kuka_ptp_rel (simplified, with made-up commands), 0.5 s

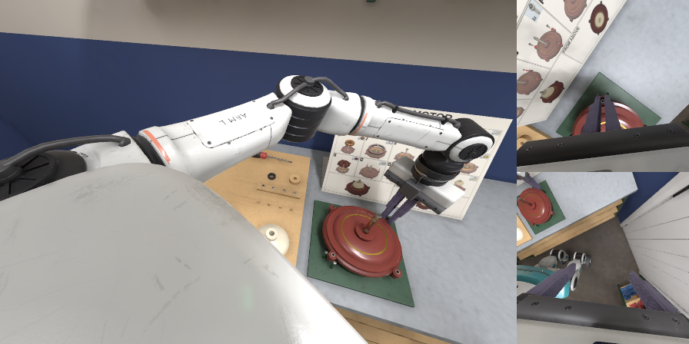R joints 18 132 14 105 -40 107 -159, 272 -379 430, 0 0 -100, 0 -100 0, 128. L joints 90 3 -103 51 98 -79 36, 577 37 64, 0 0 -100, -20 -98 0, 9. Torso joints 357. Base. Head 49 46. Camera 122 61 527, 45 53 -72, 76 -65 0

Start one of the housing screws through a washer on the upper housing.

R: PTP_REL {A1 0.10, A2 0.03, A3 0.02, A4 0.07, A5 0.05, A6 0.02, A7 0.06}
L: PTP_REL {A1 1.74, A2 3.03, A3 0.62, A4 4.42, A5 0.15, A6 -1.05, A7 2.75}
L: GRIP(23.7)
